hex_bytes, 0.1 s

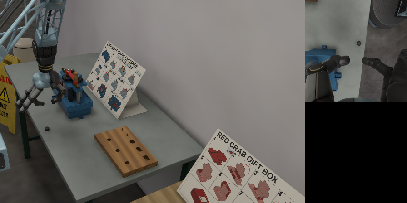R -405 834 1273, -1 100 -2, -84 -2 -54, 32, tips 0 -29 158, 30 124 158, 0 26 160, -30 124 158. Base. Camera 973, 5 52 85, 100 -10 0

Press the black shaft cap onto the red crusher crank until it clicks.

815827899800800800CAF800800800800800800800800800800800800800800800
